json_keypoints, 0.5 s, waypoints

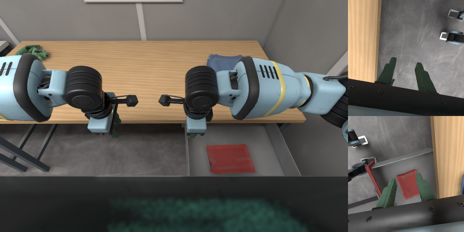R 386 -58 990, 17 0 -98, 98 -1 17, 41. L 389 190 988, 18 -1 -98, -98 2 -18, 41. Base. Head 0 52. Camera 89 0 1433, 62 0 -79, 0 -100 0
{"right": {"points": [365.4, -57.9, 1108.2, 356.4, -57.3, 984.8, 416.3, -57.8, 995.4]}, "left": {"points": [368.0, 190.4, 1106.4, 359.1, 190.1, 982.9, 419.1, 189.2, 993.6]}, "base": [0.0, 0.0, 0.000], "head": [0.000, 0.908]}

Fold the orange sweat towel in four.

{"right": {"points": [365.4, -57.1, 1108.2, 356.4, -56.5, 984.8, 416.3, -57.0, 995.4]}, "left": {"points": [368.2, 191.2, 1106.1, 359.2, 190.8, 982.7, 419.2, 189.9, 993.3]}, "base": [2.2, 77.7, -0.004]}
